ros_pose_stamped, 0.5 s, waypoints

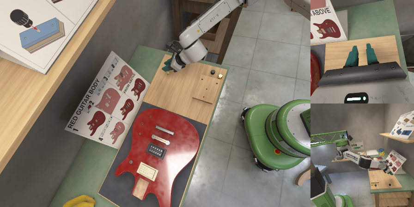R 831 -339 962, 62 -29 -73, -43 -90 0, 27. Base. Camera 804 160 1678, 13 -37 -92, -98 8 -18
pose: {position: {x: 0.8309, y: -0.3387, z: 0.9618}, orientation: {x: 0.907, y: -0.203, z: 0.361, w: 0.081}}
gripper: {position: 0.0266}
base: {forward: 0.0000, left: 0.0000, turn_left: 0.000}

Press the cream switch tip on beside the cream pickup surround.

pose: {position: {x: 0.8274, y: -0.3497, z: 0.9264}, orientation: {x: 0.907, y: -0.203, z: 0.361, w: 0.081}}
base: {forward: 0.0001, left: 0.0000, turn_left: 0.000}
